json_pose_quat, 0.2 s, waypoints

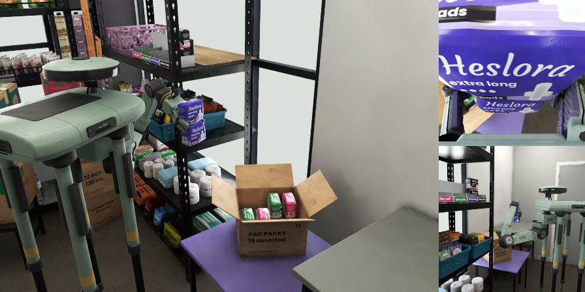R 401 -256 1147, -19 -87 -46, -98 22 0, 86. Base. Camera -749 -984 1641, 81 43 -40, 46 -89 -2
{"arm": {"position": [0.401, -0.256, 1.147], "rotation": [0.403, 0.535, -0.668, 0.325], "gripper": 0.086}, "base": [0.000, 0.000, 0.000]}

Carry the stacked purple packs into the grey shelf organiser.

{"arm": {"position": [0.401, -0.255, 1.147], "rotation": [0.404, 0.534, -0.668, 0.325], "gripper": 0.085}, "base": [0.025, 0.064, 0.000]}
